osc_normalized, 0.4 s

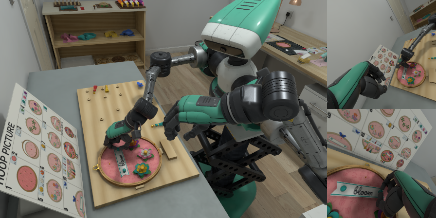R 590 137 854, 0 0 -100, 97 -26 0, 2, tips 18 34 106, 19 56 108, 7 46 63, -10 43 56, -22 42 51. L 440 383 1157, 20 -16 -97, -77 59 -26, 12, tips 15 -33 125, 21 -60 125, 4 -60 126, -12 -61 122, -28 -63 109. Base. Camera 583 724 1504, -21 -76 -61, -97 22 6

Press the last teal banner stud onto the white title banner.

[0.001, 0.002, -0.018, 0.000, 0.000, 0.000, 1.00, 0.000, 0.000, 0.000, 0.000, 0.000, 0.000, 0.000, 0.000, 0.000, 0.000, 0.000, 0.000, 0.000, 0.000, 0.000, 0.000, 0.000, 0.000, 0.000, 0.000, 0.000, 0.75, 0.000, 0.000, 0.000, 0.000, 0.000, 0.000, 0.000, 0.000, 0.000, 0.000, 0.000, 0.000, 0.000, 0.000, 0.000, 0.000, 0.000, 0.000]
